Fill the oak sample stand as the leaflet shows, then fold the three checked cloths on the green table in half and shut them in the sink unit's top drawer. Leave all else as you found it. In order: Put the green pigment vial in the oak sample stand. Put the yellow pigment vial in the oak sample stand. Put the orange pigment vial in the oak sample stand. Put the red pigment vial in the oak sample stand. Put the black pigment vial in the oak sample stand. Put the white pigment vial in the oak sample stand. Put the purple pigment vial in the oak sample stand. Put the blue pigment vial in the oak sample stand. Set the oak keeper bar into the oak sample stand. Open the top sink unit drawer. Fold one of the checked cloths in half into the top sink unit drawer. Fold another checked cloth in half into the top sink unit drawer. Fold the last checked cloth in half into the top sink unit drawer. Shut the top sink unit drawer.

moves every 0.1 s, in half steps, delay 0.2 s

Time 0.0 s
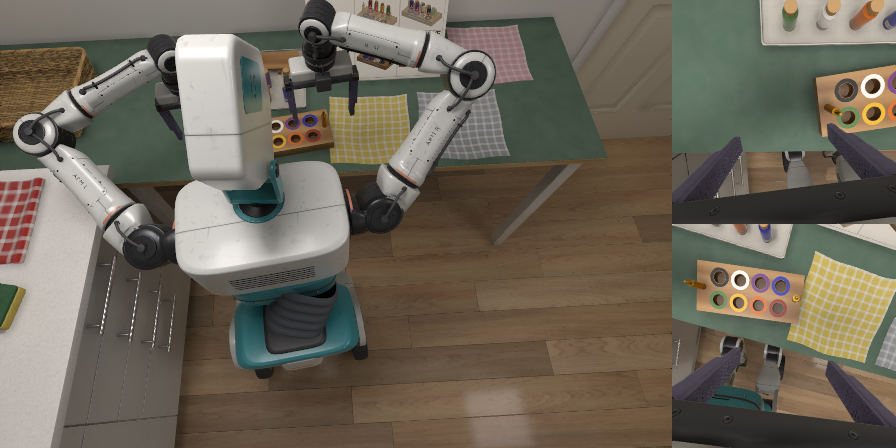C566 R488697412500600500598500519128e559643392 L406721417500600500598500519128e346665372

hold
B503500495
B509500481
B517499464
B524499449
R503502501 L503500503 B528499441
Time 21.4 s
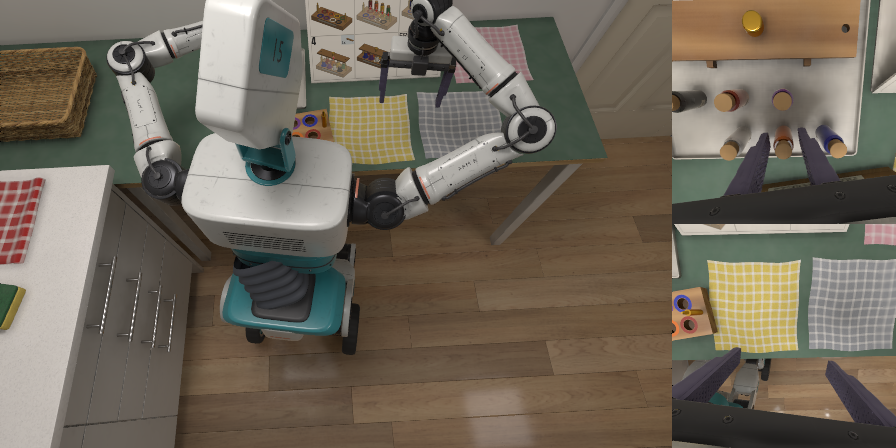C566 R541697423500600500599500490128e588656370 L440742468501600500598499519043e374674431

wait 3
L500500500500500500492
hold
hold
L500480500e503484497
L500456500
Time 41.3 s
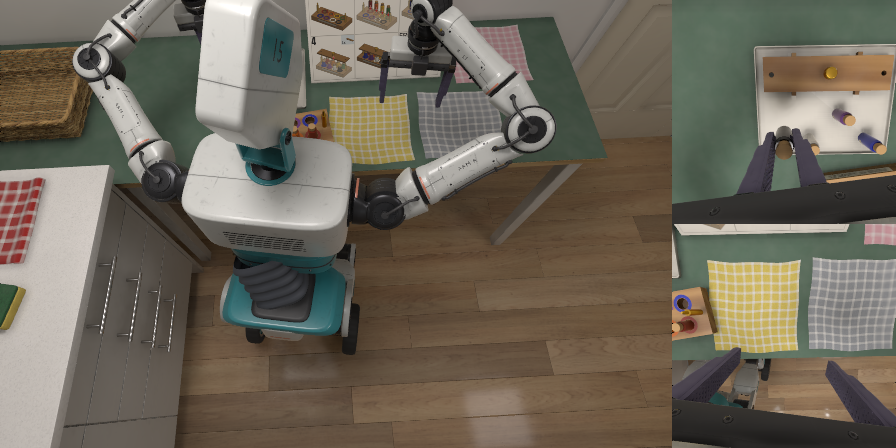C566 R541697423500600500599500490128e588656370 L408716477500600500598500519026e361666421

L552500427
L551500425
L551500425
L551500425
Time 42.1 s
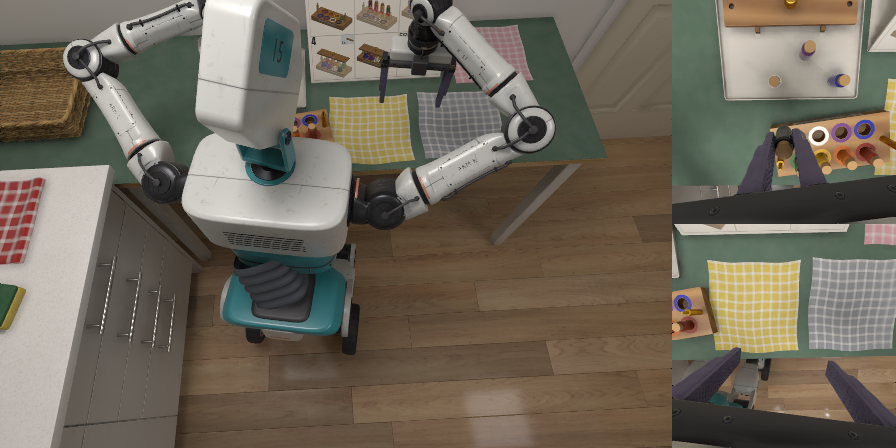C566 R541697423500600500599500490128e588656370 L432714442499600501598501519026e362660419

L512572482
L504566494
L500546500
L500528500
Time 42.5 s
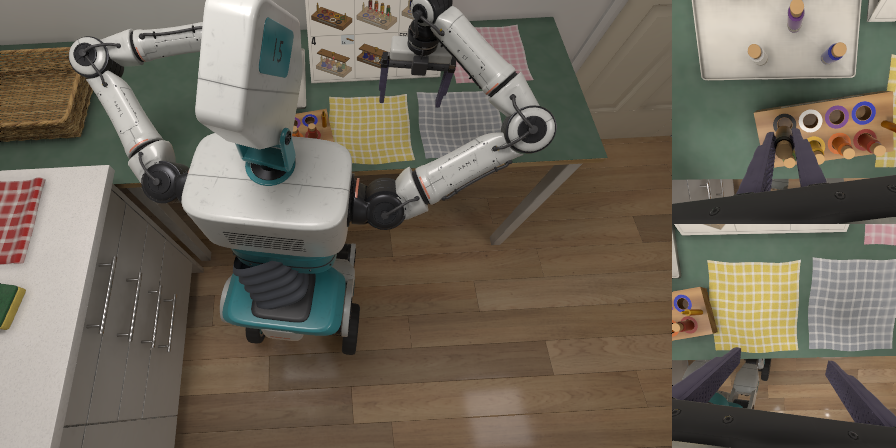C566 R541697423500600500599500490128e588656370 L436727435499600500598501519026e362664422

L500512500
hold
hold
L500500500
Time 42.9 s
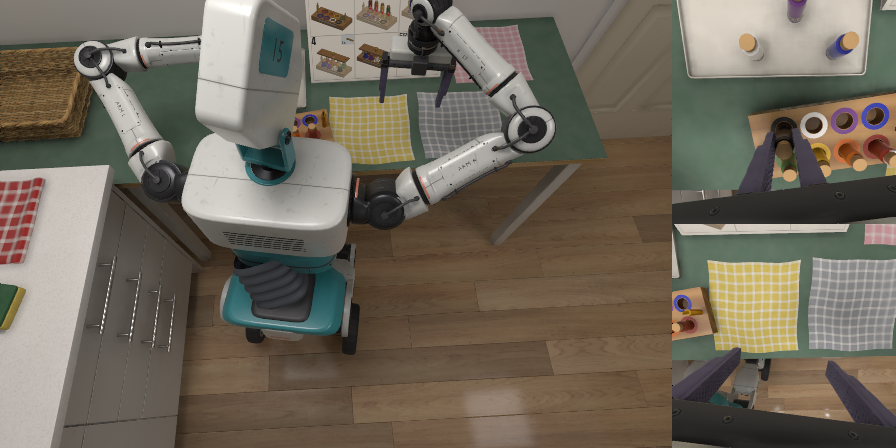C566 R541697423500600500599500490128e588656370 L436732435500600500598500519026e362666422

L500504500
L499510503499500498500
L499512503
L500510500
L499510498
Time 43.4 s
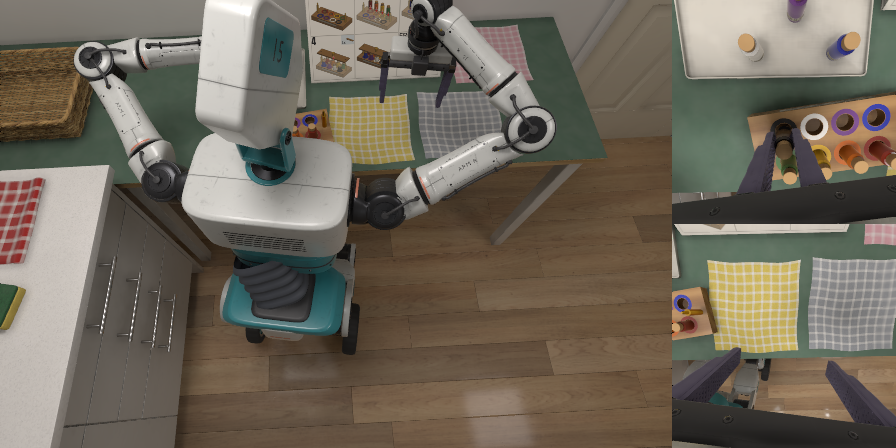C566 R541697423500600500599500490128e588656370 L436734435501600499598500519026e361667422

L500510500
L500510500502500499500
L500512500
L500512500
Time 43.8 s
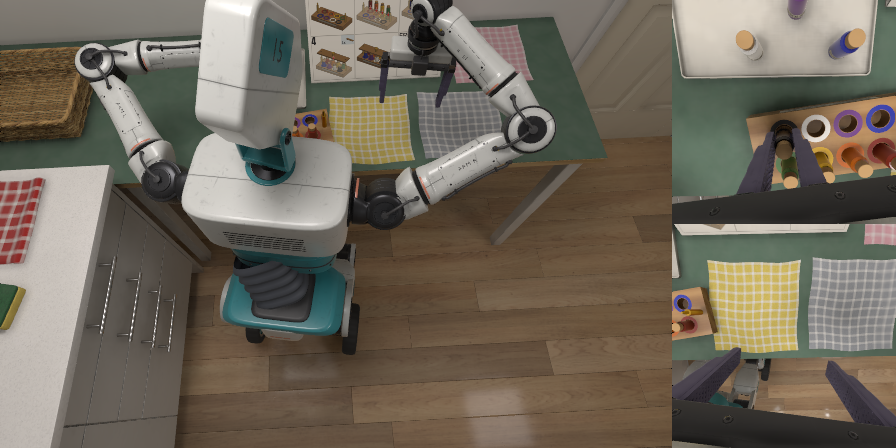C566 R541697423500600500599500490128e588656370 L436736435501600500598499519026e361668422

L500510500
L500510500
L500512500
L500510500
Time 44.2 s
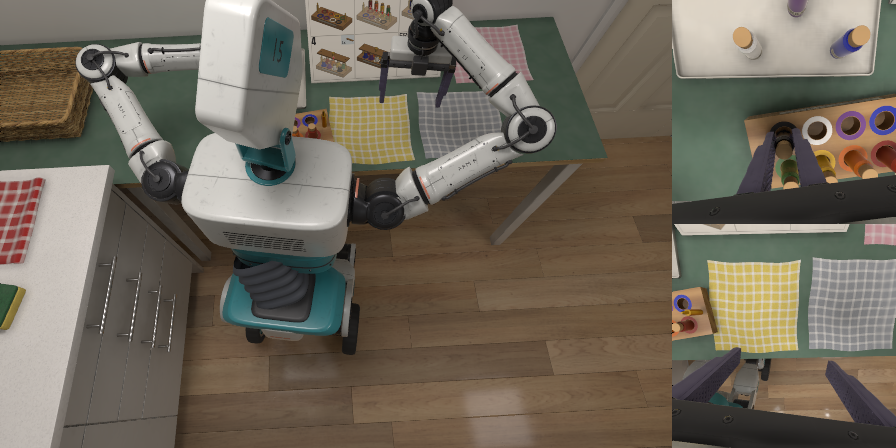C566 R541697423500600500599500490128e588656370 L436739435501600500598499519026e361669423

hold
L500502500
hold
hold
L500502500500500500514
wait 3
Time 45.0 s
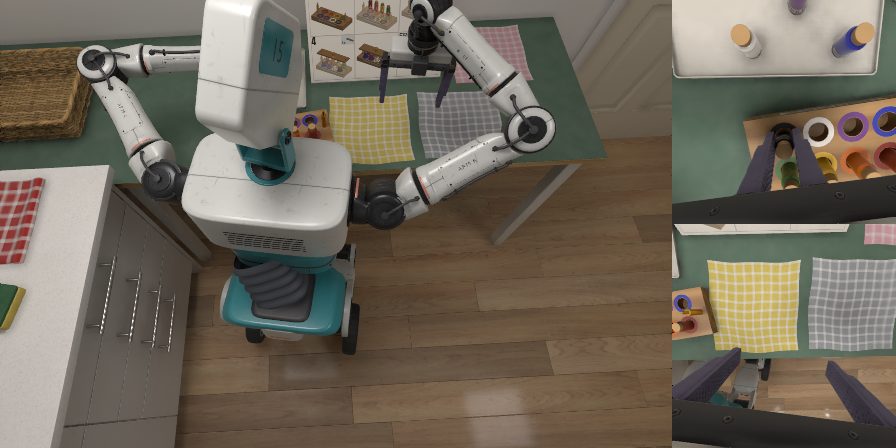C566 R541697423500600500599500490128e588656370 L436740435501600500598499519026e361670423

hold
hold
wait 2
L500480500e505484496
L500456500
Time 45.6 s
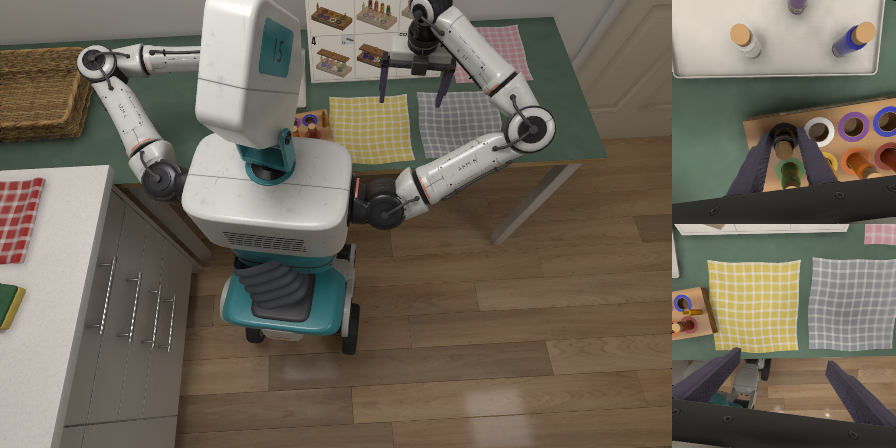C566 R541697423500600500599500490128e588656370 L436740435501600500598499519040e361670423

L500432504498500501500
L495420513
L482440540
L470472569501500502503
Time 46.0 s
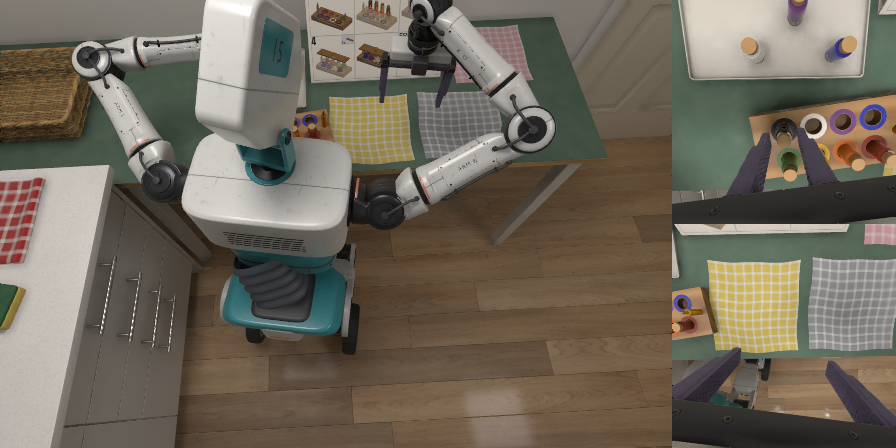C566 R541697423500600500599500490128e588656370 L435727436500600500598500519040e362664421

L465492584e498504501
L464500586500500500504
L462506587
L465516582
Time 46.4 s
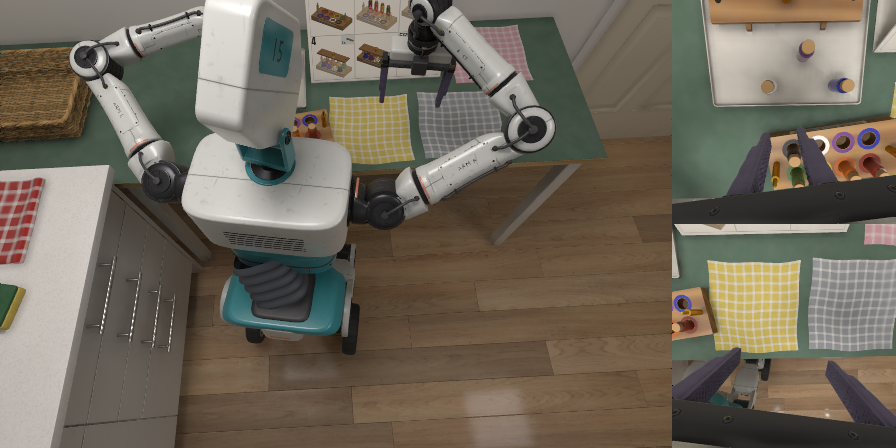C566 R541697423500600500599500490128e588656370 L429723453500600499598500519044e361665421

L476542558
L487568531
L493572514e493524503
L498560505
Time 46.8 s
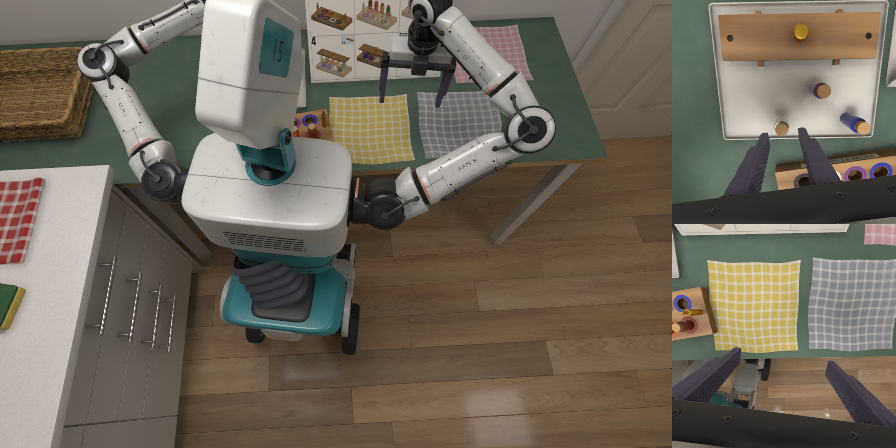C566 R541697423500600500599500490128e588656370 L424729466500600499598500519044e362669423

L500540500
L502524499
L500512500
hold
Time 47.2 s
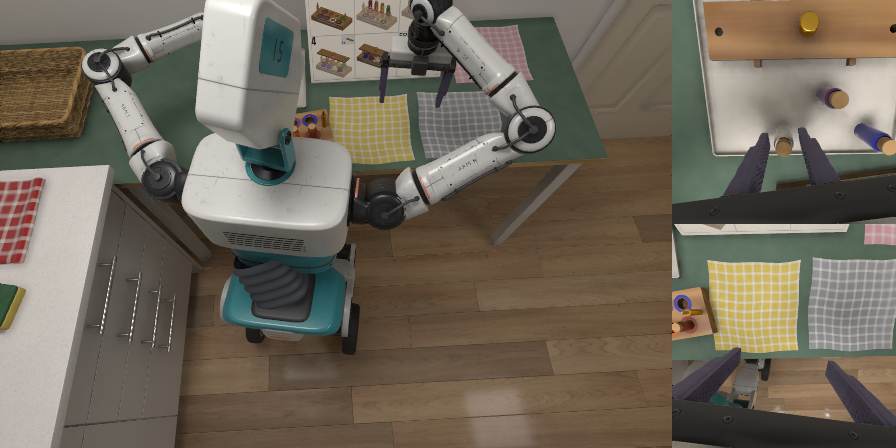C566 R541697423500600500599500490128e588656370 L423741467500600500598500519044e361674424

hold
hold
L502500499500500500475
hold
L500500500
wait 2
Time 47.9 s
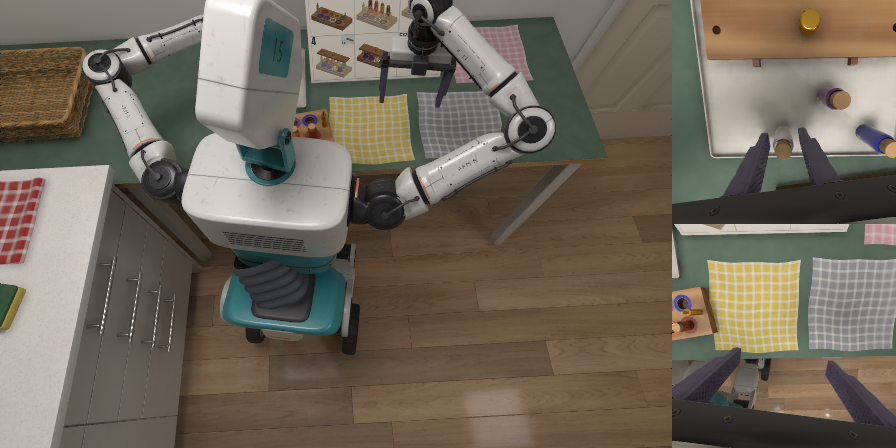C566 R541697423500600500599500490128e588656370 L423742467500600500598500519044e361674424

hold
hold
L500500500500500500492
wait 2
L500478500
L500454500
L500430500
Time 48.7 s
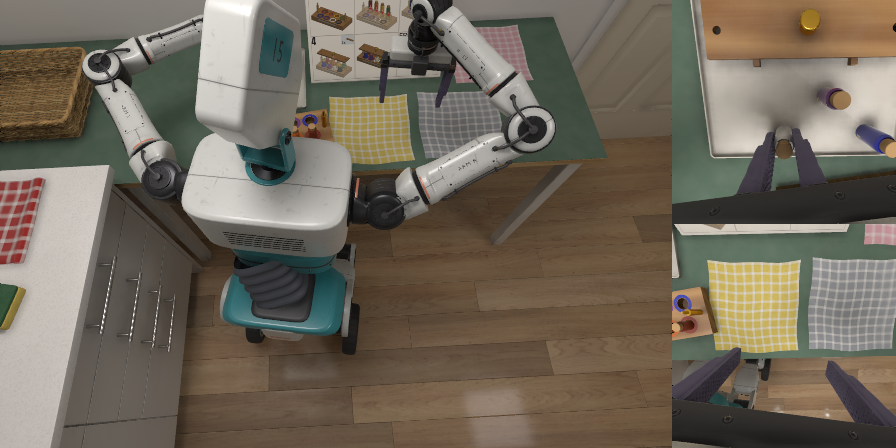C566 R541697423500600500599500490128e588656370 L423741467500600500598500519026e361674424

L502414499
L508408492501500502500e517456495
L515416483e519454494
L534444462
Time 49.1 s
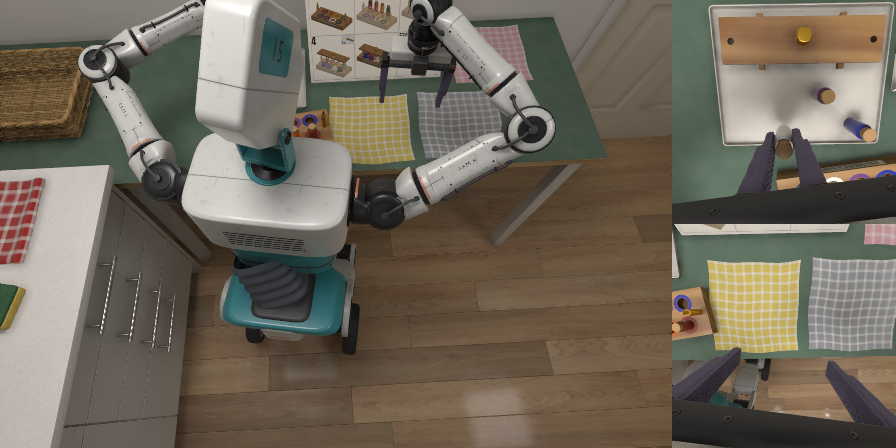C566 R541697423500600500599500490128e588656370 L423725467500600500598500519026e363666423

L553476441
L562492431
L564498430
L564500430
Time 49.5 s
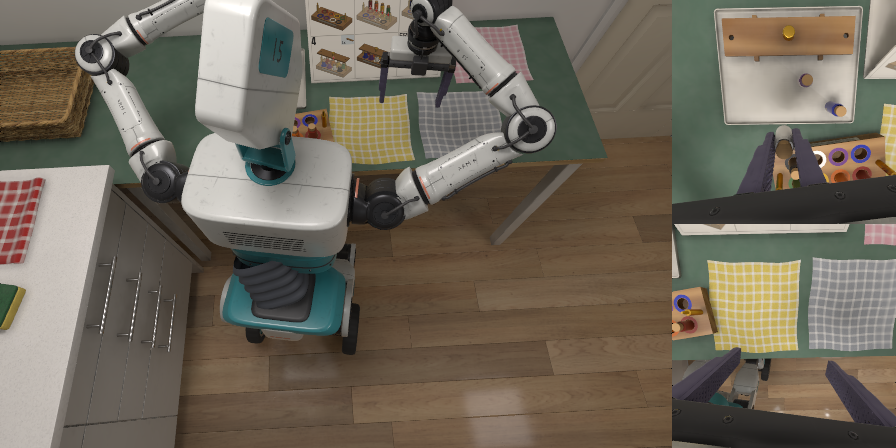C566 R541697423500600500599500490128e588656370 L432714456499600501598501519026e367661423

L560504432e530480505
L549528445e525492507
L534558462e516510513
L518570482
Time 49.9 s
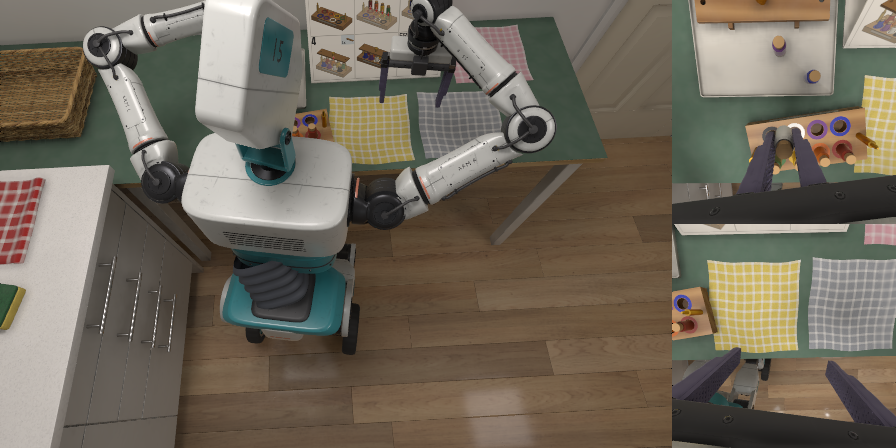C566 R541697423500600500599500490128e588656370 L446715441499600501598501519026e374657424

L505568496
L500550500
L498530501
L500512500
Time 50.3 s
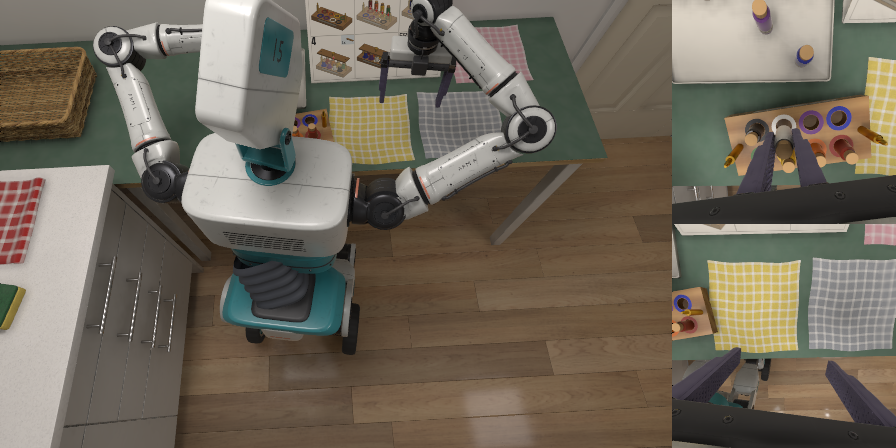C566 R541697423500600500599500490128e588656370 L449730437499600500598501519026e375663427

hold
hold
hold
L499504498
L499508498
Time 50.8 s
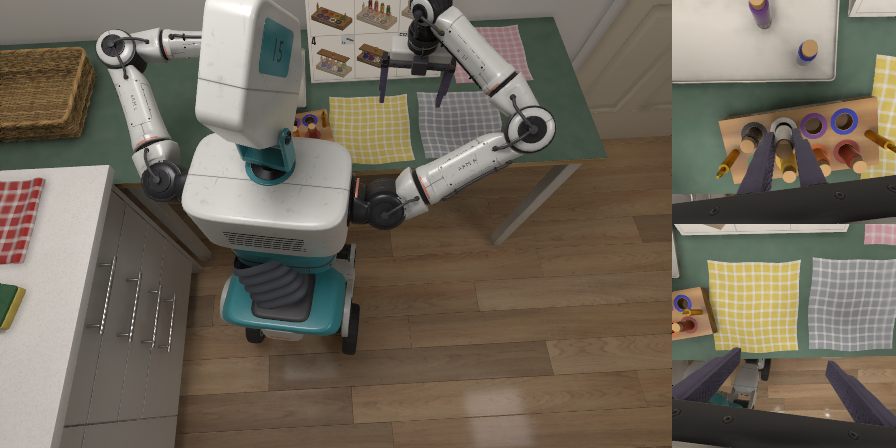C566 R541697423500600500599500490128e588656370 L449732437500600500598500519026e374663428

L498512501499500498500
L498512501
L500510500
L502510499
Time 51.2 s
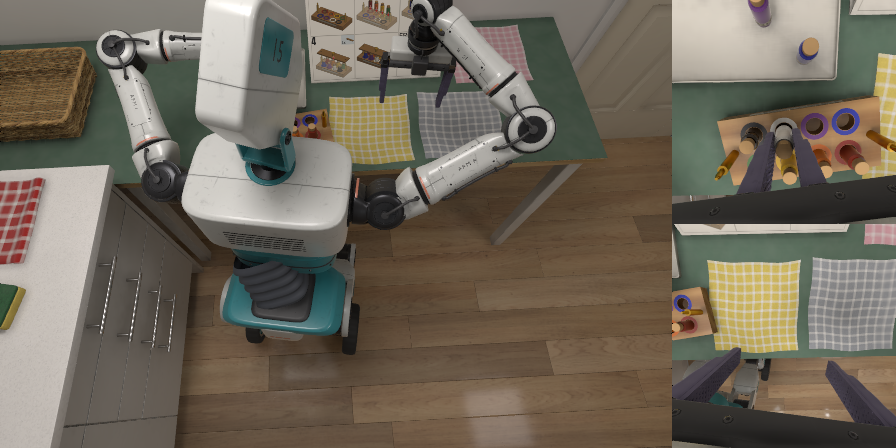C566 R541697423500600500599500490128e588656370 L449734437500600500598500519026e374665428

L500510500
L500510500
L500512500
L500512500
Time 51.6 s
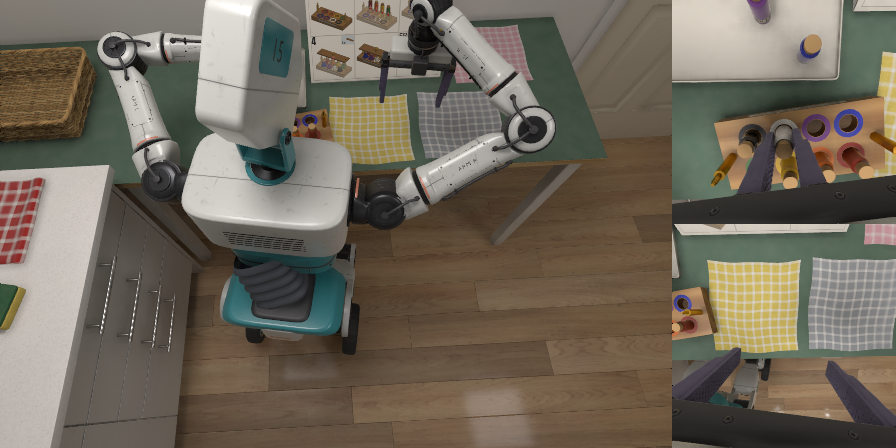C566 R541697423500600500599500490128e588656370 L449737437500600500598500519026e374666428

L500510500
L500510500
L500510500
hold
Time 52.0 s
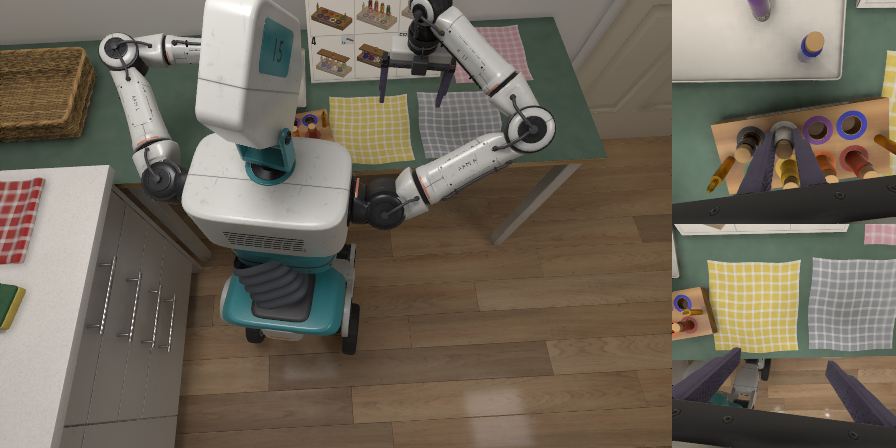C566 R541697423500600500599500490128e588656370 L449739437500600500598500519026e374667429

hold
L500504500500500500514
hold
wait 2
L500500500
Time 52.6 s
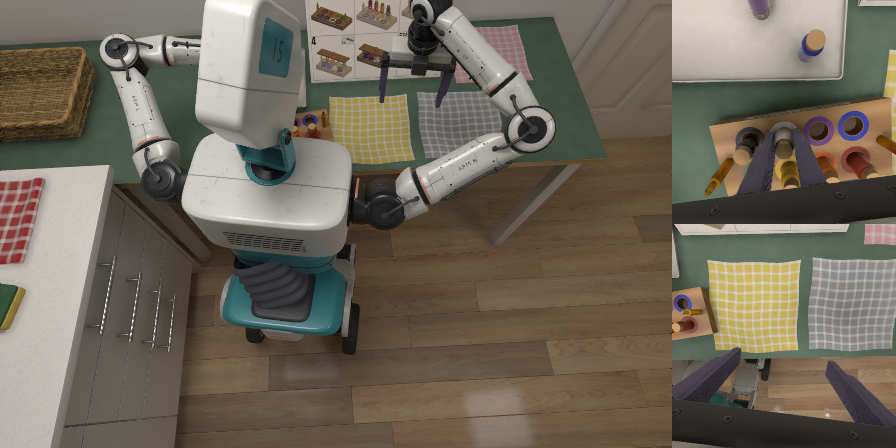C566 R541697422500600500599500490128e588656370 L449740437500600500598500519034e374667429

hold
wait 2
L500478500
L500454500e502474490
L500430504e504466488
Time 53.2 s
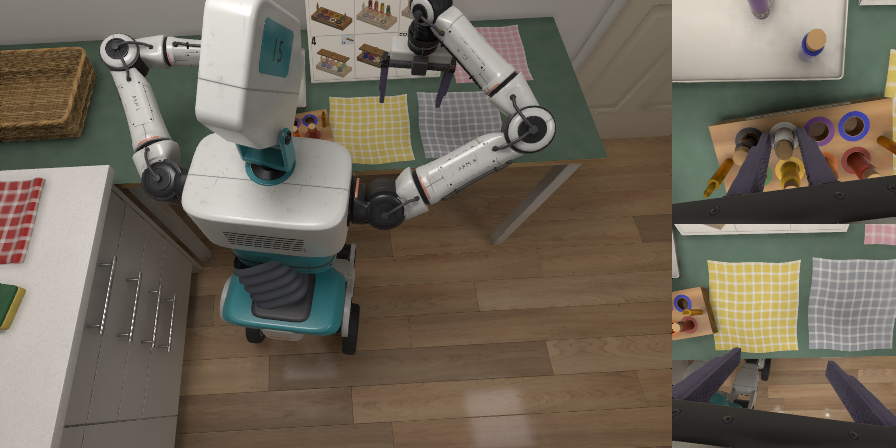C566 R541697423500600500599500490128e588656370 L449740437500600500598500519040e374667429

L495420515e505466487
L489442546499498503500
L481472575499498503503
L479492591500500500500
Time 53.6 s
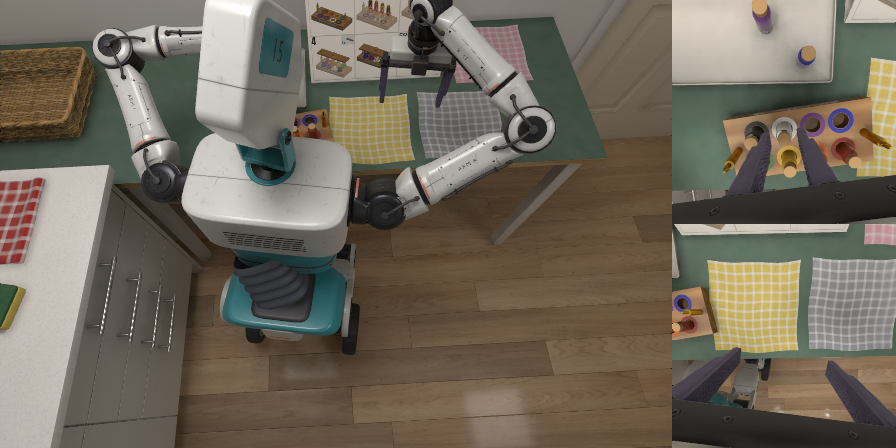C566 R541697422500600500599500490128e588656370 L448725440500600500598500519040e374660426

L478500594
L476502594
L476504594e522508512
L479506595e532506515
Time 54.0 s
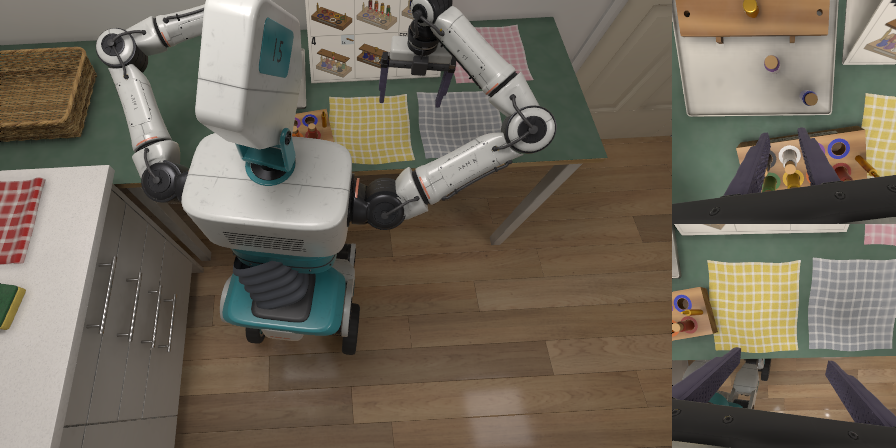C566 R541697423500600500599500490128e588656370 L444722460500600499598500519043e377664429

L481512590
L486542564
L491570536
L496572517
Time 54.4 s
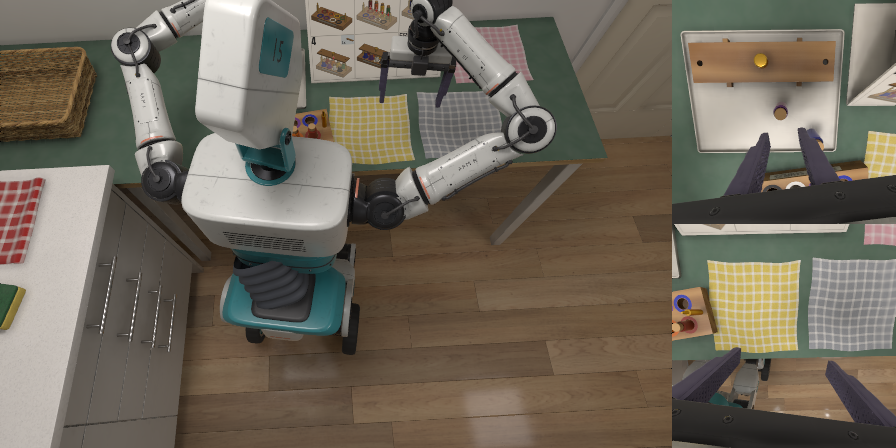C566 R541697423500600500599500490128e588656370 L439725480500600499598500519043e383668432

L498560505
L500542500
L500524500
L500510500
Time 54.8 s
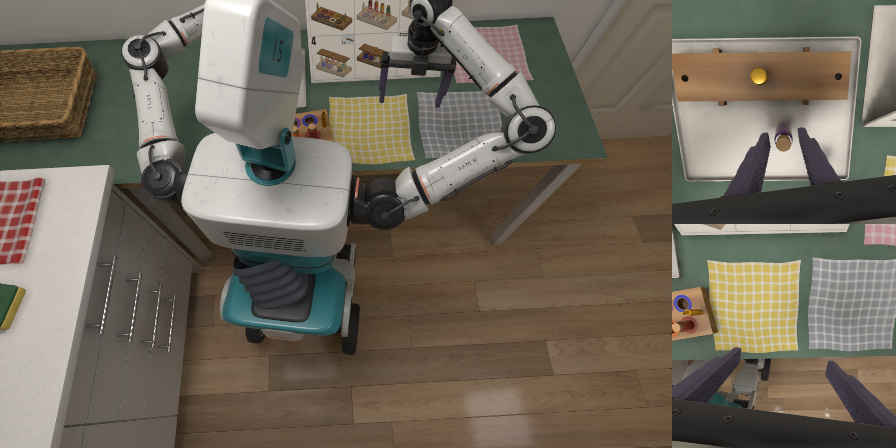C566 R541697423500600500599500490128e588656370 L439739483500600500598500519043e382674434

hold
hold
L500500500500500500476
hold
hold
